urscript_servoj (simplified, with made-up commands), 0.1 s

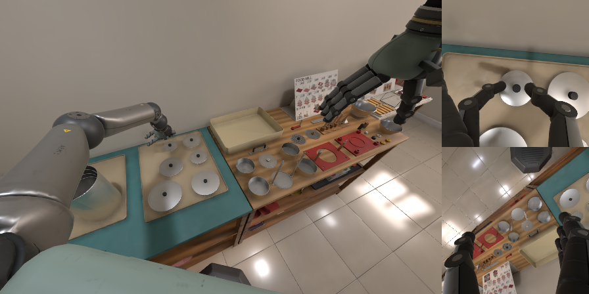R joints 159 29 -134 101 -82 54 52, 470 -237 549, 0 0 -100, 0 100 0, 126, tips 0 -75 145, 23 74 147, 0 74 147, -23 74 147. L joints 80 37 -110 51 -46 -13 -129, 745 468 94, 42 27 -87, 56 -83 1, 28, tips 0 24 145, 23 -102 129, 0 -22 146, -23 -103 129. Torso joints 888. Base. Camera 133 17 753, 66 12 -74, 18 -98 0
right: servoj([2.7691, 0.5125, -2.3413, 1.7655, -1.4256, 0.9432, 0.9094])
right: rq_move(0)
right: set_thumb([0.000, -0.075, 0.145])
right: set_index([0.023, 0.074, 0.147])
right: set_middle([0.000, 0.074, 0.147])
right: set_ring([-0.023, 0.074, 0.147])
left: servoj([1.4019, 0.6534, -1.9161, 0.8853, -0.7968, -0.2351, -2.2593])
left: rq_move(198)
left: set_thumb([0.000, 0.024, 0.145])
left: set_index([0.023, -0.102, 0.129])
left: set_middle([0.000, -0.022, 0.146])
left: set_ring([-0.023, -0.103, 0.129])
set_torso([0.888])
set_base([0.000, 0.000, 0.0000])

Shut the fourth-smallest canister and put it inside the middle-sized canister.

right: servoj([2.7671, 0.5109, -2.3426, 1.7627, -1.4251, 0.9433, 0.9077])
left: servoj([1.3406, 0.6093, -1.9234, 0.8153, -0.7443, -0.2221, -2.2655])
left: rq_move(197)
left: set_index([0.023, -0.103, 0.129])
left: set_middle([0.000, -0.023, 0.147])
set_base([0.000, 0.000, -0.0006])
